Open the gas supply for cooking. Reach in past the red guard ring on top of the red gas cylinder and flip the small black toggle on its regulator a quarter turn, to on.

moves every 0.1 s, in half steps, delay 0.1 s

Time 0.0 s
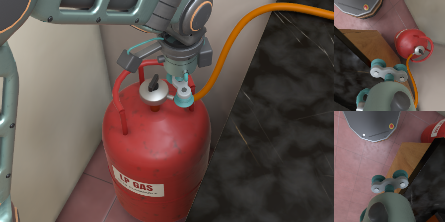C556 R526662279501600501475500597040e523576211 L506662370500600500476500597040e463560323

hold
L497502510500496500500
L493508525500490500500
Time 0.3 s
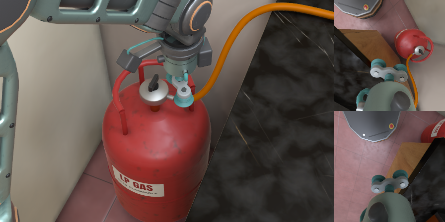C556 R526662279501600501475500597040e523576211 L506662370500600500475500597040e463560323

L487518548500482500500
L482526574500474500500
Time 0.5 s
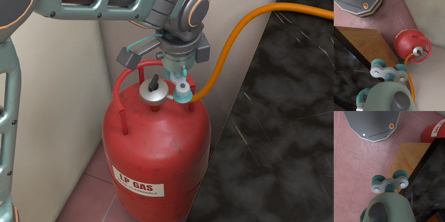C556 R526662279501600501475500597040e523576211 L505663374500600500471500596040e463560325

L479536587500468500500
L477544593500464500500
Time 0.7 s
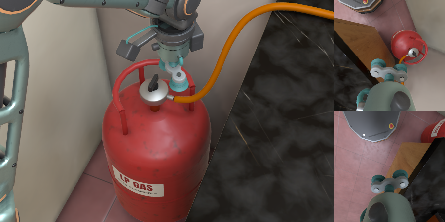C556 R526662279501600501475500597040e523576211 L503667383500600499460500592040e464562331

L476552591502464501500
L476558589502464501500
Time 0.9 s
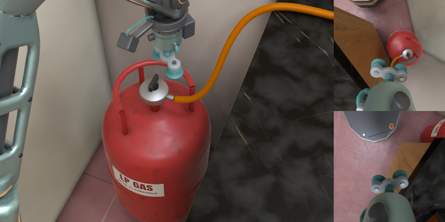C556 R526662279501600501475500597040e523576211 L500672393499600499448501585040e465566340

L480564584502462499500
L482572576502462499500
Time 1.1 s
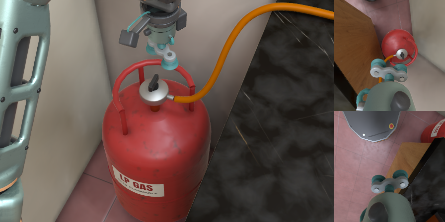C556 R526662279501600501475500597040e523576211 L498679403499600499437500577040e466572348

L484580568502464499500
L486588560500464500500
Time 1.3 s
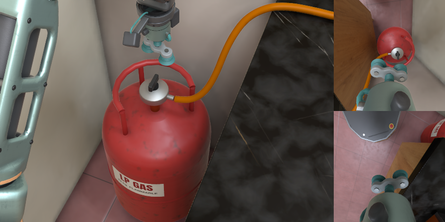C556 R526662279501600501475500597040e523576211 L496687411500600500426500568040e467578357

L489590551500464500500
L492592539502466499500
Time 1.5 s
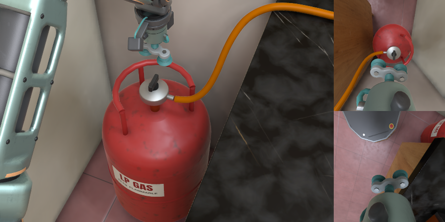C556 R526662279501600501475500597040e523576211 L494697417499600499418500557040e467586364

L495576528502472499500
L496554515502480501500
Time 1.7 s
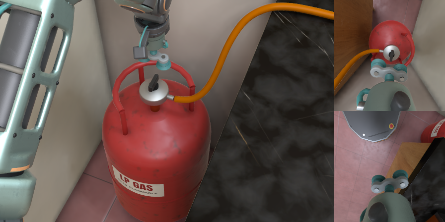C556 R526662279501600501475500597040e523576211 L493707421500600499411500547040e468594370

L498530506502488501500
L500512500
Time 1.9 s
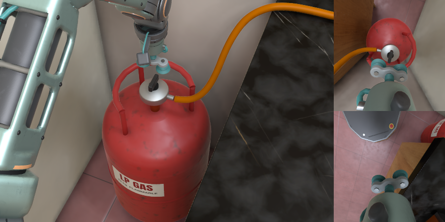C556 R526662279501600501475500597040e523576211 L492711423499600500409499541040e468599374

L502502499501500498500
hold
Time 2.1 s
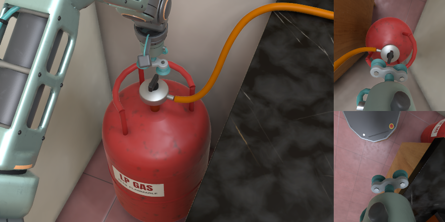C556 R526662279501600501475500597040e523576211 L492712423499600500408499540040e468600374

L500498500
hold
hold
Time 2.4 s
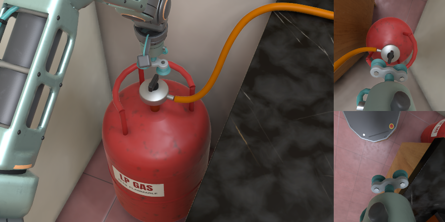C556 R526662279501600501475500597040e523576211 L493712423500600500408500540040e468600374

L501498498
hold
L500498500
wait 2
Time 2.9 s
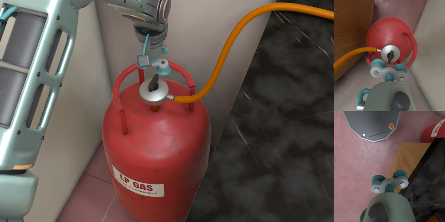C556 R526662279501600501475500597040e523576211 L493712422500600500408500540040e468600374

L499510502
L498524506
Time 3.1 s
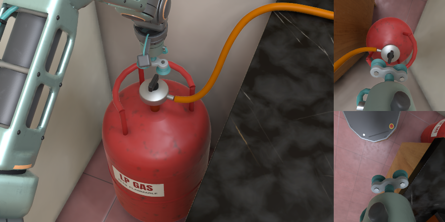C556 R526662279501600501475500597040e523576211 L493712423500600500408500540040e468600374

L496538507
L496548507
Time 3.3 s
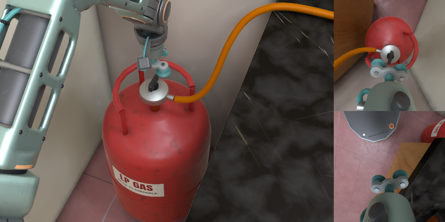C556 R526662279501600501475500597040e523576211 L492715423500600500408500540040e468602375

L497546503500502500500
L498538501
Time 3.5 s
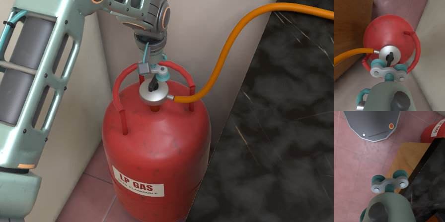C556 R526662279501600501475500597040e523576211 L492721424500600500408500540040e469606377

L499534502
L500530500500498500500
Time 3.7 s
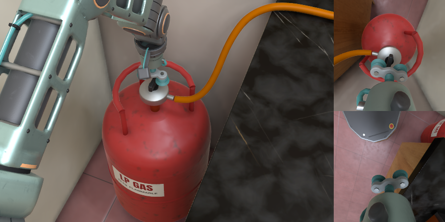C556 R526662279501600501475500597040e523576211 L492725424500600500409500541040e470609378

L500526500500492500500
L500522500500484500500
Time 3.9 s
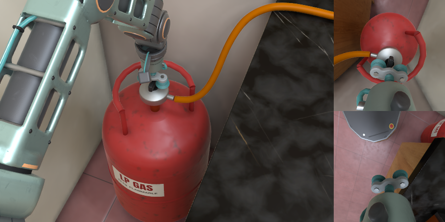C556 R526662279501600501475500597040e523576211 L492728424500600500408500539040e470612379

L500518500500474500500
L501514498500462500500
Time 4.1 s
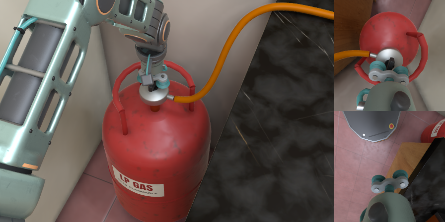C556 R526662279501600501475500597040e523576211 L492730424500600500405500533040e470614380

L498512499500434500500
L498512499500408500500
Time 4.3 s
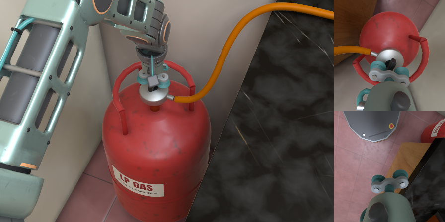C556 R526662279501600501475499597040e523576211 L492730424500600500401500516040e469615381

L498512501500396500500
L498512501498392499500
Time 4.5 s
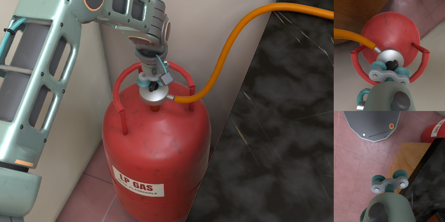C556 R526662279501600501475499597040e523576211 L492730424500600501402500479040e466616382

L498512499498390499500
L498512499498390499500
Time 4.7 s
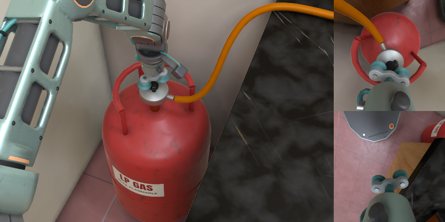C556 R526662279501600501475499597040e523576211 L492730424500600500418500443040e462617384

L496512499500390500500
L496512499500394500500
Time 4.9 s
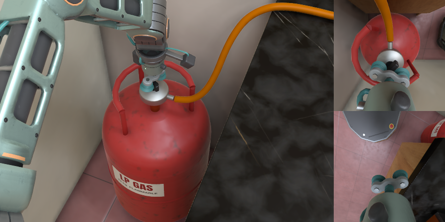C556 R526662279501600501475499597040e523576211 L492730424500600500447500415040e458619385

L497512497498416499500
L499512498498438499500
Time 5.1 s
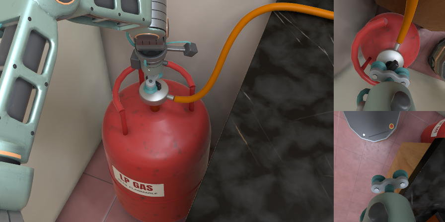C556 R526662279501600501475499597040e523576211 L492730424500600500480500402040e455621386

L499512498499462502500
L498512499499478502500
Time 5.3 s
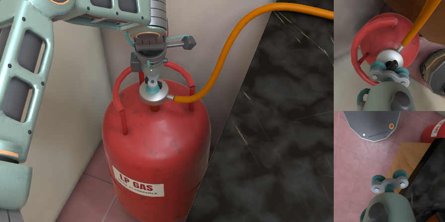C556 R526662279501600501475499597040e523576211 L492730424501600500499500400040e453623387

hold
L499512498500496500500
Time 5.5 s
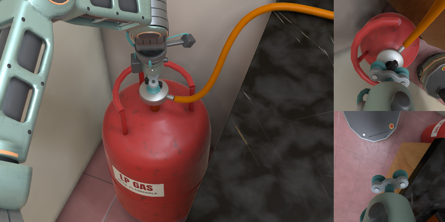C556 R526662279501600501475499597040e523576211 L492730424500600500504500400040e453623387

hold
hold
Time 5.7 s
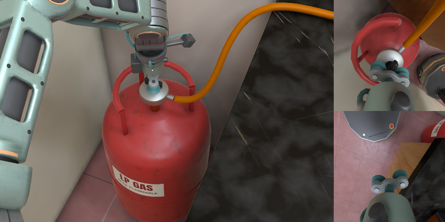C556 R526662279501600501475499597040e523576211 L492730424500600500505500400040e452623387

L499494498
L499474498
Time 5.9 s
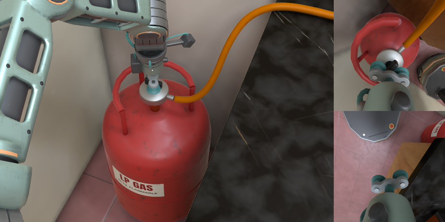C556 R526662279501600501475499597040e523576211 L492730424500600500504500400040e452623387

L500442500
L501414498
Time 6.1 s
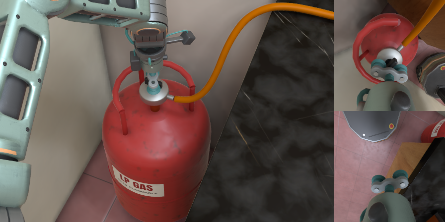C556 R526662279501600500475500597040e523576211 L492727424500600499504499400040e451621387

L501376496
L493380481
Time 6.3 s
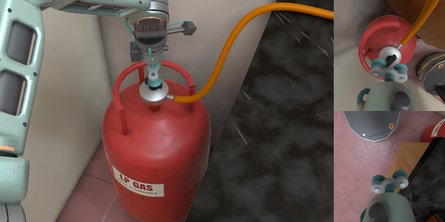C556 R527662280500600500475500597040e523576211 L492717425500600500504500400040e449617386

L493406481
L491430481
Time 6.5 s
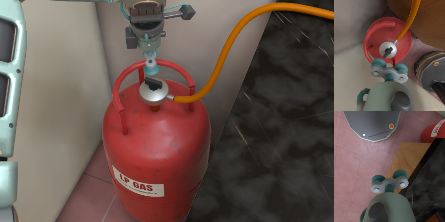C556 R526662278501600501475499597040e523576211 L491704422501600501505501400040e445609384

L491448481
L493462481
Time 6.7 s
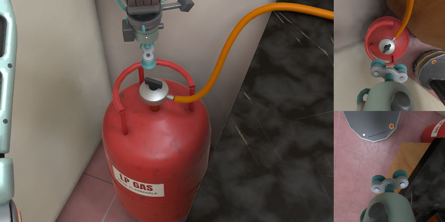C556 R526662279501600500475500597040e523576211 L490698420501600500505500400040e442604381

L495482488
L499496498
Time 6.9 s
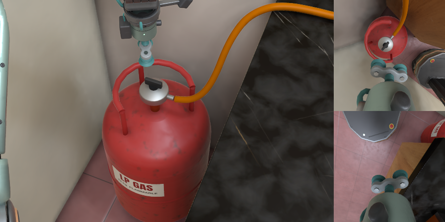C556 R526662279501600501475500597040e523576211 L489694418500600500505500400040e440601380

hold
hold
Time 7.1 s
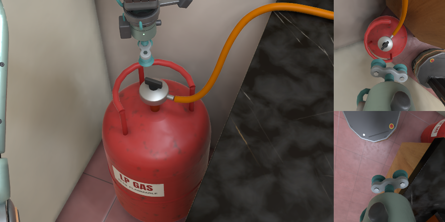C556 R526662279501600500475500597040e523576211 L489694418500600500505500400040e439601380

hold
hold
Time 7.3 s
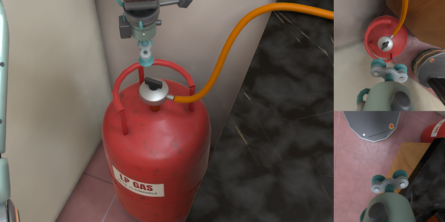C556 R526662279501600501475500597040e523576211 L489694418500600500505500400040e440601380

hold
hold
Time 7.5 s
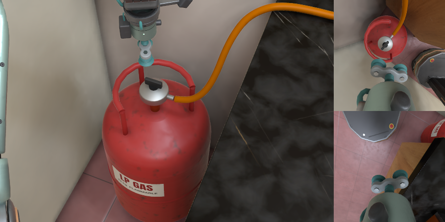C556 R526662279501600501475500597040e523576211 L489694418500600500505500400040e440601380

hold
hold
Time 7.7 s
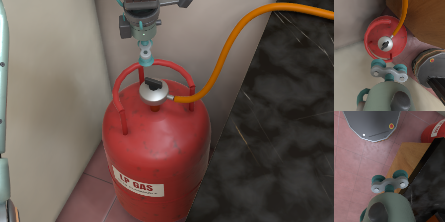C556 R526662279501600501475500597040e523576211 L489694418500600500505500400040e440601380

hold
hold
